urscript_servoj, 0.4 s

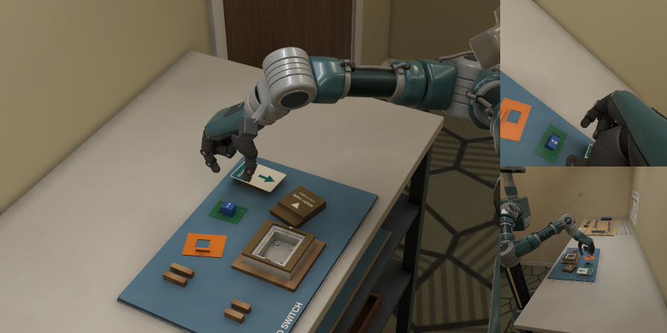R joints 33 64 -27 115 48 -80 43, 529 -306 98, 0 0 -100, 99 -15 0, 26, tips 15 18 124, 16 75 125, 6 44 74, -10 40 66, -22 39 60. Torso joints 680. Camera 161 612 920, 26 -72 -64, -95 -30 -6
servoj([0.5773, 1.1154, -0.4706, 2.0095, 0.8347, -1.3912, 0.7543])
rq_move(186)
set_thumb([0.015, 0.018, 0.124])
set_index([0.016, 0.075, 0.125])
set_middle([0.006, 0.044, 0.074])
set_ring([-0.010, 0.040, 0.066])
set_little([-0.022, 0.039, 0.060])
set_torso([0.680])

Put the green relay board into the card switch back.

servoj([0.5112, 1.0718, -0.5129, 1.9941, 0.7336, -1.3222, 0.7789])
rq_move(205)
set_thumb([0.015, 0.022, 0.124])
set_index([0.016, 0.071, 0.125])
set_ring([-0.010, 0.041, 0.066])
set_little([-0.021, 0.039, 0.060])
